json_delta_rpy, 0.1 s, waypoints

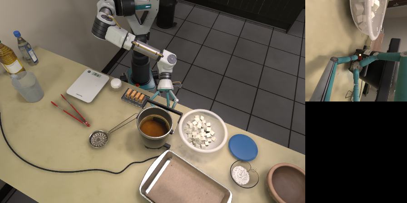R 787 -17 54, 83 -18 -52, 38 -51 77, 8, tips 0 0 200, 14 8 146, -14 8 146. Base. Camera 1333 -242 1040, -55 15 -82, 22 97 3

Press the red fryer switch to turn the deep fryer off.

{"arm": {"position": {"x": 10.4, "y": -8.5, "z": -8.0}, "rotation": {"roll": 0.1, "pitch": -0.1, "yaw": 0.1}, "thumb": {"thumb_x": 0.0, "thumb_y": -0.1, "thumb_z": 0.0}, "index": {"index_x": 0.1, "index_y": 0.1, "index_z": -0.1}, "middle": {"middle_x": -0.1, "middle_y": 0.0, "middle_z": -0.1}}, "base": {"forward": 0.1, "left": 0.0, "turn_left": 0.0}}
